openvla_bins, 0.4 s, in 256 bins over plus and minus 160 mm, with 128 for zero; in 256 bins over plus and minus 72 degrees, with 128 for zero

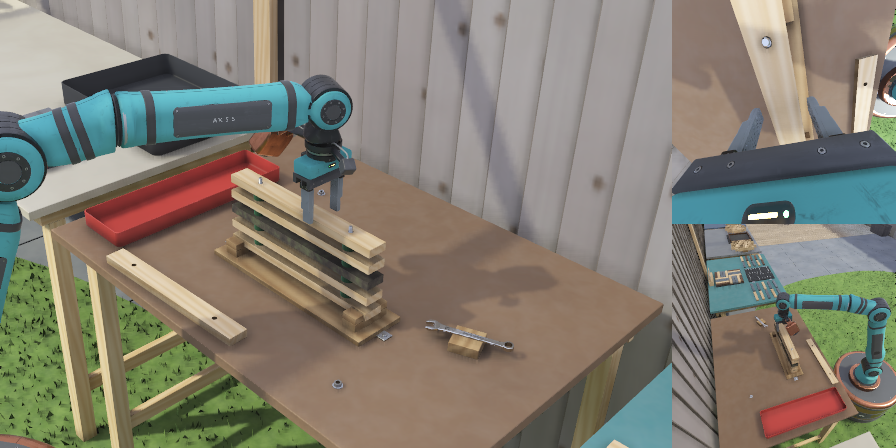R -27 -27 1698, -3 86 51, -70 35 -62, 62. Camera 1052, 3 -86 -51

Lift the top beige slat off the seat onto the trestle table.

127 134 131 128 128 128 144
